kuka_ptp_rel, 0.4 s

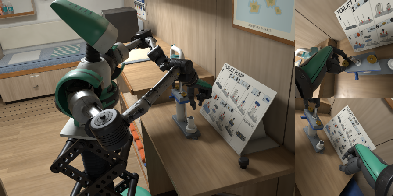R joints 95 60 -69 113 93 -70 3, 489 -142 1043, 0 -1 -100, 65 76 -1, 10, tips 15 29 124, 15 65 125, 7 43 74, -10 40 66, -22 39 59. L joints 114 56 -95 137 69 -106 116, 408 179 991, 0 -1 -100, -77 -64 0, 2, tips 2 -35 124, 28 -59 125, 7 -45 69, -10 -41 62, -21 -41 56. Torso joints 222. Base. Camera 434 -1132 1550, -13 90 -42, 99 9 -10

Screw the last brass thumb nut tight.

R: PTP_REL {A1 -0.02, A2 0.10, A3 0.03, A4 0.05, A5 0.05, A6 0.03, A7 -0.04}
R: GRIP(9.6)
L: PTP_REL {A1 0.01, A2 -0.09, A3 0.02, A4 0.01, A5 0.04, A6 -0.06, A7 0.08}
L: GRIP(14.0)
L: SET_thumb({thumb_x 9.1, thumb_y 9.6, thumb_z 0.1})
L: SET_index({index_x -8.1, index_y -8.6, index_z 0.1})
